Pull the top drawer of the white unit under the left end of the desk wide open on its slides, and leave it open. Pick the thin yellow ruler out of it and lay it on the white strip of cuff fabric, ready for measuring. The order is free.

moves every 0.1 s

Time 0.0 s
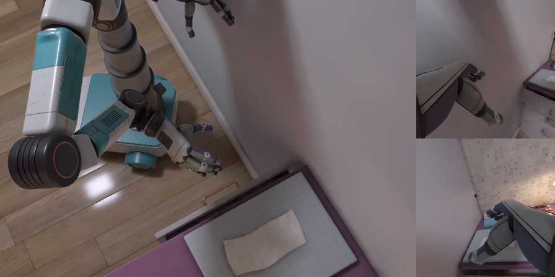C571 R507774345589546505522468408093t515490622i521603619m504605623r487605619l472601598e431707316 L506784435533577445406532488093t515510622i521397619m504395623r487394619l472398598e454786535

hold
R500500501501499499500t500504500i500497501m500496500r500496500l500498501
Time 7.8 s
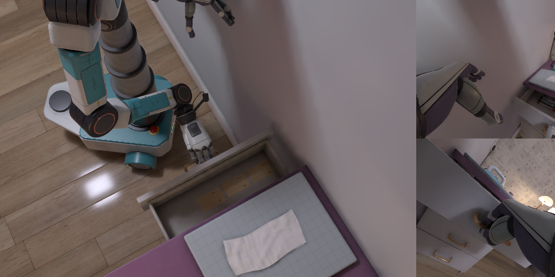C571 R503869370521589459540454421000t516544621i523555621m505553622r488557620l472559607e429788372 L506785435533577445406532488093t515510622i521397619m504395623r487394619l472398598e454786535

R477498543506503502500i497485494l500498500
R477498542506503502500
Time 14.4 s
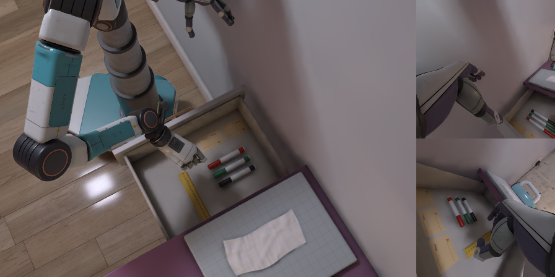C571 R490849360514599490587483453027t516515608i516578607m506536587r491532578l481532571e412754333 L506785435533577445406532488093t515510622i521397619m504395623r487394619l472398598e454786535

R503517477505485509500t500503500i500498499m500500499r500500499
R502515479503484505500t500508499i501492497m500499496r500499496l501499497
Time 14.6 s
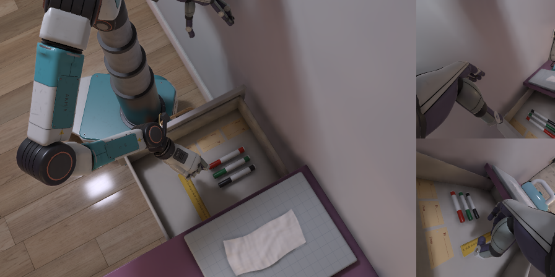C571 R491854353505600497593494465023t517519606i517578605m506536587r491532578l481532571e416751330 L506785435533577445406532488093t515510622i521397619m504395623r487394619l472398598e454786535

R502514480501483502500t499500500i500499500m501500500r500500499l501500500
R501514482500481501500t500499499m500500501r500500501
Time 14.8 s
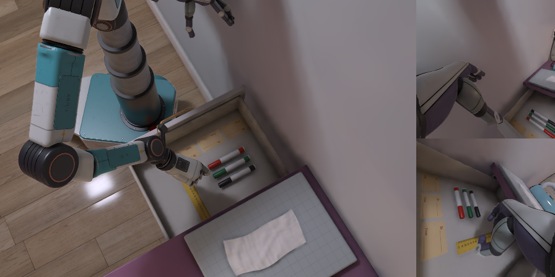C571 R491857349504600498597496477017t516522606i517573604m506535585r491531576l482532569e418749328 L506785435533577445406532488093t515510622i521397619m504395623r487394619l472398598e454786535

R502513482499481500500r500500502
R502513483499481500500
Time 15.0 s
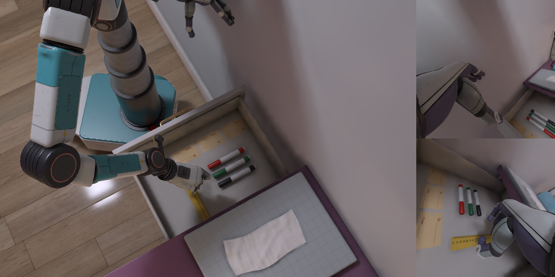C571 R492860345504600498600496492022t516519606i517576605m506536586r491531578l482532570e418749328 L506785435533577445406532488093t515510622i521397619m504395623r487394619l472398598e454786535

R503514483499481500500
R505514482499481500500
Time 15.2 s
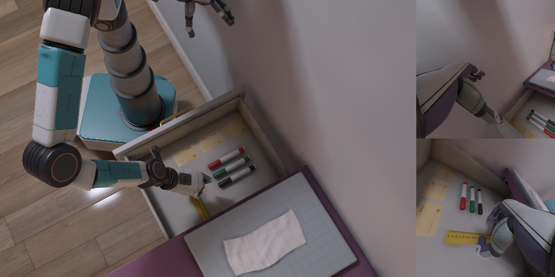C571 R493863341504600498600496506022t516519606i517576605m506536587r491531578l482532570e419751329 L506785435533577445406532488093t515510622i521397619m504395623r487394619l472398598e454786535

R505515483499481500500
R506515482498481500500
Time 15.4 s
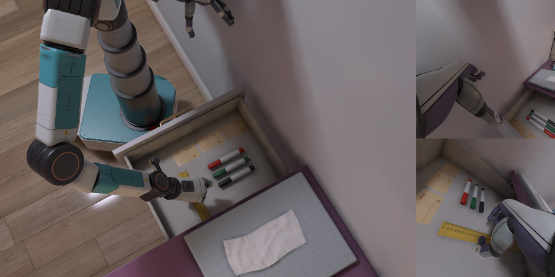C571 R493866338504600498598496517022t516519606i517576605m506536587r491531579l482532570e419755332 L506785435533577445406532488093t515510622i521397619m504395623r487394619l472398598e454786535

R507515482498482500500e509525517
R507514483499483500500
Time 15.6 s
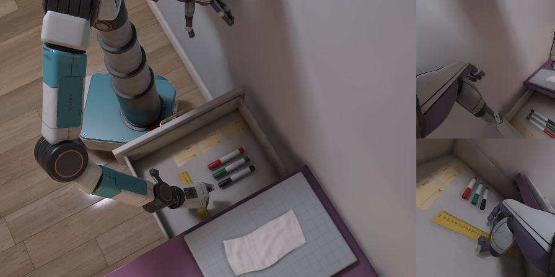C571 R495870333505600496594497534022t516519606i517576605m506536587r491531579l482532570e421761336 L506784435533577445406532488093t515510622i521397619m504395623r487394619l472398598e454786535

R505511488500487500500
R504506492500492500500
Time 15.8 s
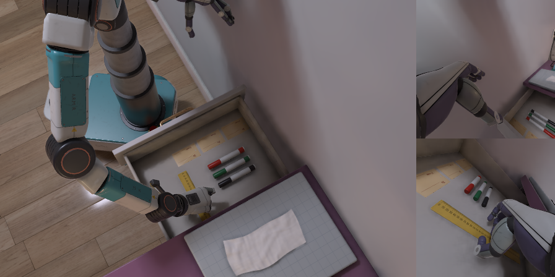C571 R497873330505600497590496544022t516519606i517576605m506536587r491531579l482532570e425765339 L506784435533577445406532488093t515510622i521397619m504395623r487394619l472398598e454786535

hold
hold
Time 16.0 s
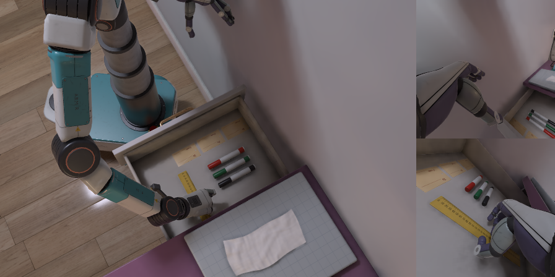C571 R497873329505600497588497547022t516519606i517576605m506536587r491531579l482532570e426766339 L506785435533577445406532488093t515510622i521397619m504395623r487394619l472398598e454786535

R500500500
hold
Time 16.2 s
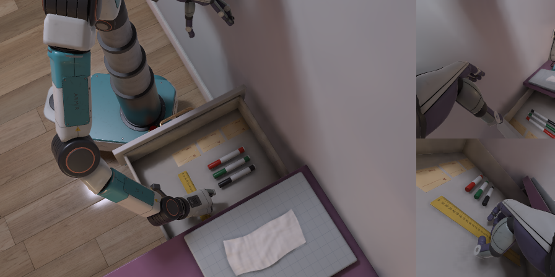C571 R497873329505600497588497547022t516519606i517576605m506536587r491531579l482532570e426766339 L506785435533577445406532488093t515510622i521397619m504395623r487394619l472398598e454786535

hold
R500503500
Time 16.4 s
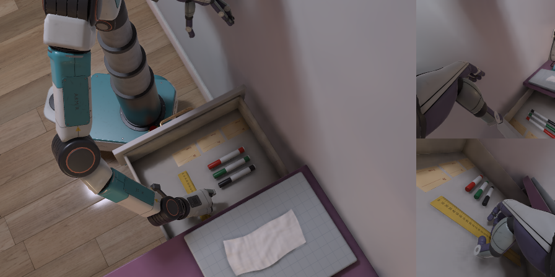C571 R497873329505600497588497547022t516519606i517576605m506536587r491531579l482532570e427766339 L506785435533577445406532488093t515510622i521397619m504395623r487394619l472398598e454786535

R500507500
R500510499
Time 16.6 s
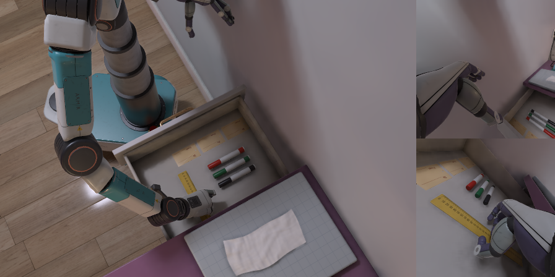C571 R497875329505600497588497547022t516519606i517576605m506536587r491531579l482532570e427767340 L506785435533577445406532488093t515510622i521397619m504395623r487394619l472398598e454786535

R499511500
R499511500
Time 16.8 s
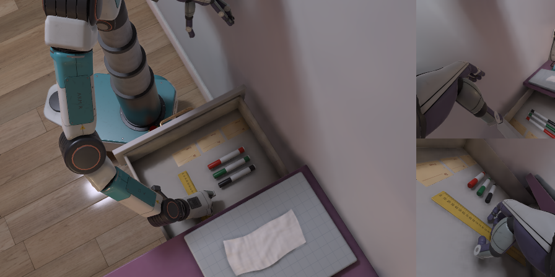C571 R497878329505600497588497547022t516519606i517576605m506536587r491531579l482532570e429770342 L506785435533577445406532488093t515510622i521397619m504395623r487394619l472398598e454786535

R500509500
R500505500
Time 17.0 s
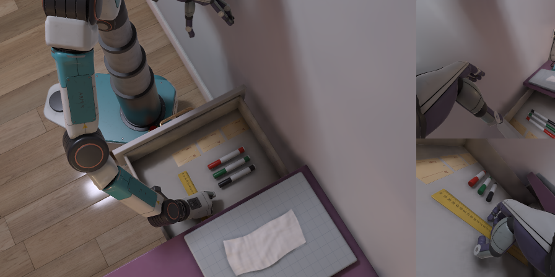C571 R497879329505600497589497546022t517520605i517576605m506536587r491531579l482532570e431771344 L506784435533577445406532488093t515510622i521397619m504395623r487394619l472398598e454786535

Rt500501500i500498500
R500503501500499500500t500504499i500495500
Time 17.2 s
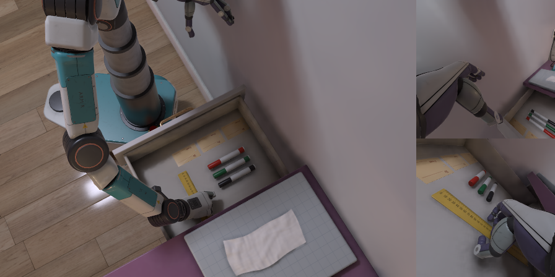C571 R497879329505600497589497546021t517520605i517576605m506536587r491531579l482532570e431771344 L506784435533576445406532488093t515510622i521397619m504395623r487394619l472398598e454786535

Ri500495500
R500503501t500505499i500495500
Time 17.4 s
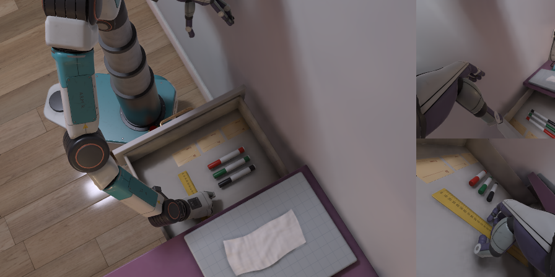C571 R497879329505600497588497547018t517521605i517573605m506536587r491531579l482532570e431771344 L506785435533577445406532488093t515510622i521397619m504395623r487394619l472398598e454786535

Rt501504499i501495500
Rt501504500i501495500
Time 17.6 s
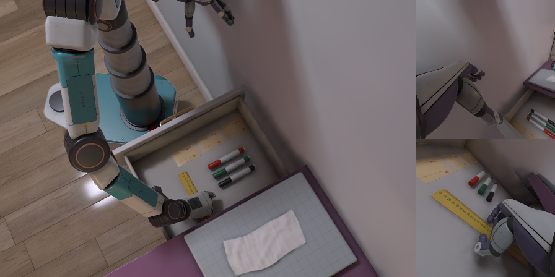C571 R497879329505600497588497547015t517524604i517572605m506536587r491531579l482532570e431771344 L506785435533577445406532488093t515510622i521397619m504395623r487394619l472398598e454786535

Rt501503500i501495500
Rt500503500i500495500
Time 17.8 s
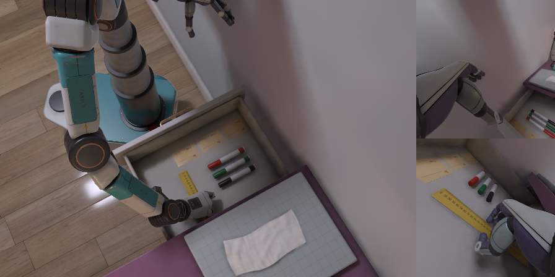C571 R497879329505600497588497547011t517526604i518569605m506536587r491531579l482532570e431771344 L506785435533577445406532488093t515510622i521397619m504395623r487394619l472398598e454786535

Ri500495500
Rt500499500i500499500
R498502500t501503498i501496498m500500498r500500497l501500499
Rt501504498i501495498m500499497r500499496l501499497
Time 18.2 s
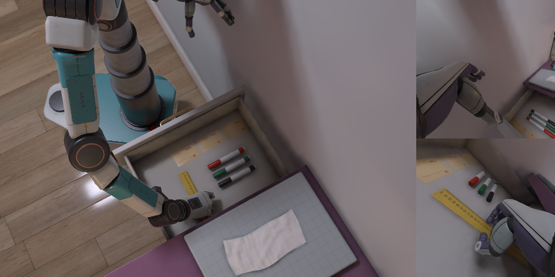C571 R497879329505600497588497547011t517526604i518567605m506536587r491531578l482532570e431771344 L506785435533577445406532488093t515510622i521397619m504395623r487394619l472398598e454786535

Rt501506498i501493498m500498496r500499496
Rt500506498i501493498m500498496r500499496l501499497
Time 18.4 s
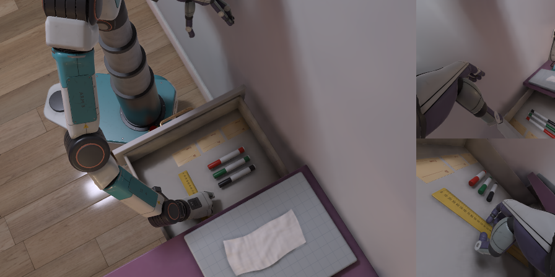C571 R497879329505600497588497547009t517527604i518567604m506535584r491531576l482531568e431771344 L506784435533577445406532488093t515510622i521397619m504395623r487394619l472398598e454786535

Rt500507498i501492497m500499496r500499496l501500497
Rt500508497i501491496r500499496
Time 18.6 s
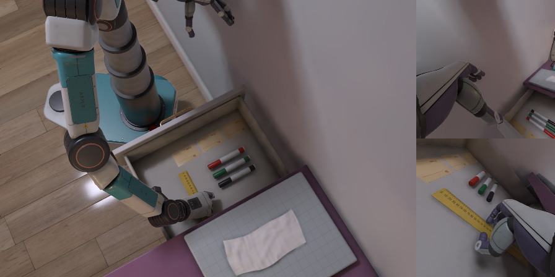C571 R497879329505600497588497547009t517527604i518567605m506534581r492530573l482531565e431771344 L506784435533577445406532488093t515510622i521397619m504395623r487394619l472398598e454786535

Ri501490496m501500497r500499496l501500498
Rt501509497m501499497l501500498
R499498500t501510496i502489495m500499497r500500497l501500498
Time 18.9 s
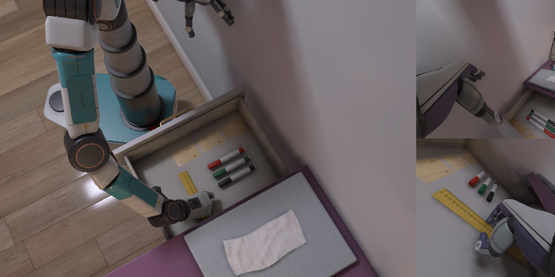C571 R497879329505600497588497547009t517527604i518567605m507534580r492529572l482531564e431771344 L506784435533577445406532488093t515510622i521397619m504395623r487394619l472398598e454786535

R499494500i502488495m500499496r500500496l501500498
R500491500t501512495i503487494m500499496l501500497
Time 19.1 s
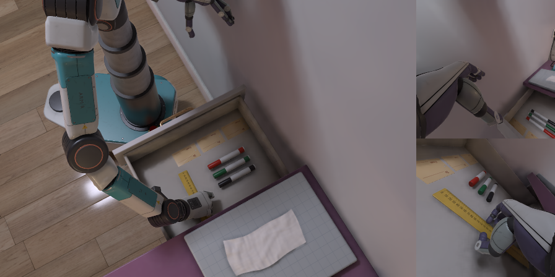C571 R497878329505600497588497547008t518527605i518567605m507533577r492529570l483531562e430770343 L506785435533577445406532488093t515510622i521397619m504395623r487394619l472398598e454786535

R499490500i502487494m500499496r500499496l501500497
R499489500i502488494m500499496r500500496l501500497
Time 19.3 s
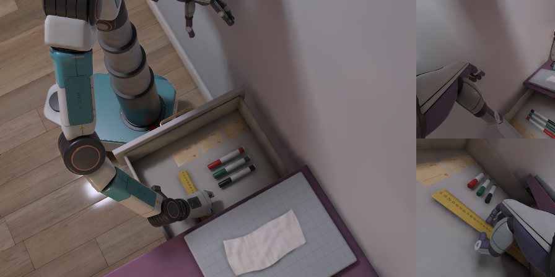C571 R497876329505600497588497547008t518527605i518567605m507532574r492529568l483531560e429769341 L506785435533577445406532488093t515510622i521397619m504395623r487394619l472398598e454786535

R500488500t500511495i501489495r500500496
R500492500m500500497l501500498
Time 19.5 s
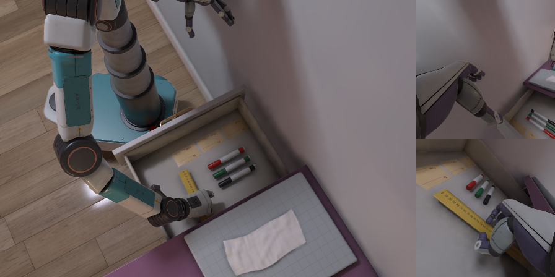C571 R497874329505600497588497547008t518527605i518567605m507532572r492529566l483531558e427766339 L506784435533577445406532488093t515510622i521397619m504395623r487394619l472398598e454786535

Rt500510495r500500497
hold
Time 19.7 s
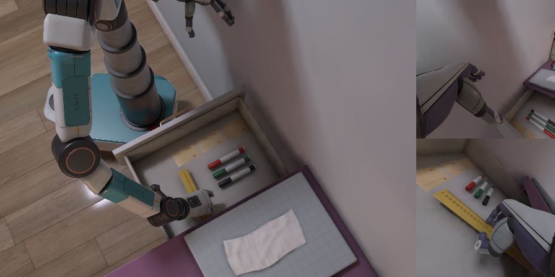C571 R497873329505600497588497547008t518527605i518567605m507532571r492529565l483531558e427766339 L506784435533577445406532488093t515510622i521397619m504395623r487394619l472398598e454786535

hold
R500497502500502500500i502489495m500500499
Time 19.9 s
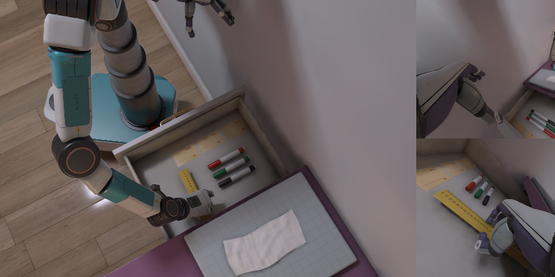C571 R497873329505600497588497547008t518527605i518567605m507532571r492529564l483531557e427766339 L506785435533577445406532488093t515510622i521397619m504395623r487394619l472398598e454786535

R500494504500505500500t499509496
R498491507500510500500
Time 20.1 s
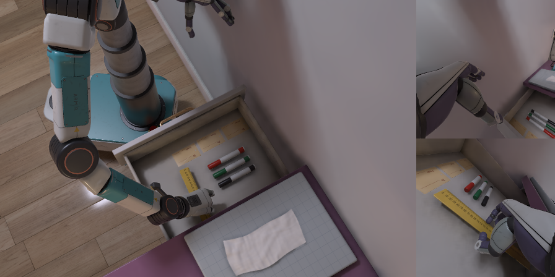C571 R497872329505600497589497545008t518527605i518567605m507532570r492529564l483531557e425764338 L506785435533577445406532488093t515510622i521397619m504395623r487394619l472398598e454786535

R497489512500514500500
R496488517501516501500
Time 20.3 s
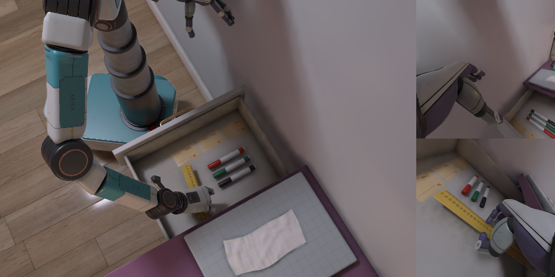C571 R496870331504600496593497537008t518527605i518567605m507532570r492529564l483531557e422761335 L506785435533577445406532488093t515510622i521397619m504395623r487394619l472398598e454786535

R497489520501518501500
R497489521501519500500
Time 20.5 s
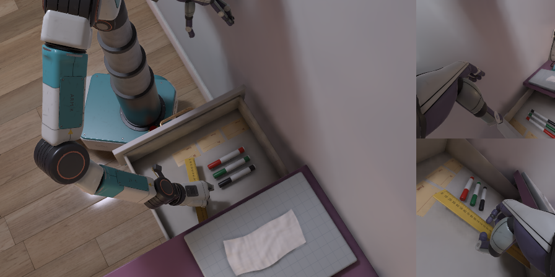C571 R495867336503600496598498521008t518527605i518567605m507532570r492529564l483531557e422756331 L506784435533577445406532488093t515510622i521397619m504395623r487394619l472398598e454786535

R496489520501519500500
R496489518501519500500
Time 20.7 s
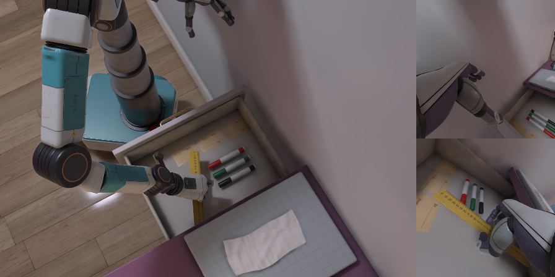C571 R495865341503600497600498507008t518527605i518567605m507532570r492529564l483531557e424751328 L506785435533577445406532488093t515510622i521397619m504395623r487394619l472398598e454786535

R497488517501519501500
R498486515501519501500
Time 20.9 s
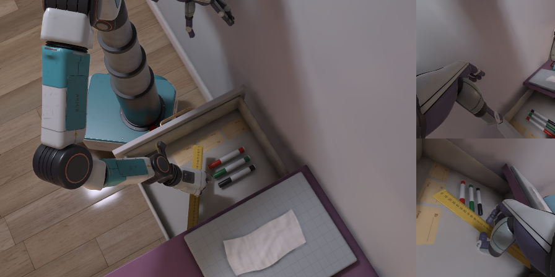C571 R494863345502600498600498492008t517527605i518567605m507532570r492529564l483531557e425749327 L506785435533577445406532488093t515510622i521397619m504395623r487394619l472398598e454786535

R500482513500518501500
R504470512500518501500
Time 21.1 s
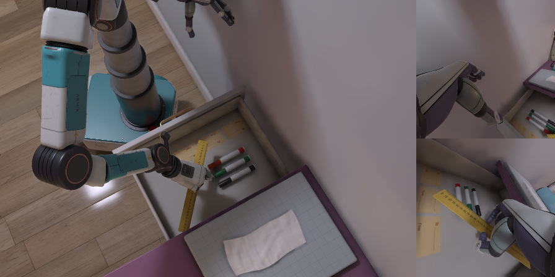C571 R494859347501600498598499478008t517527605i518567605m507532570r492529564l483531557e425747326 L506785435533577445406532488093t515510622i521397619m504395623r487394619l472398598e454786535

R508457511500517500500
R512450506500517500500e508476488
